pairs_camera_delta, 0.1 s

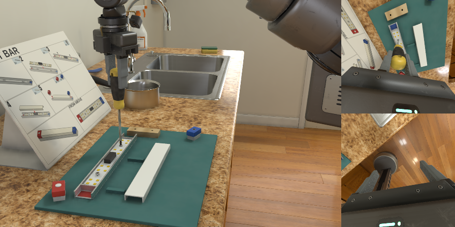R 334 -338 1221, 0 94 35, 56 -29 78, 110. L -128 -77 867, 1 93 37, 71 25 -66, 31. Camera 427, 0 -94 -35

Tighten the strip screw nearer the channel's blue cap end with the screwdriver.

R: position x=+0 y=+0 z=+0 | L: position x=+0 y=-3 z=-2 rotation rx=+0.5 ry=-1.7 rz=-0.7 grip=-31
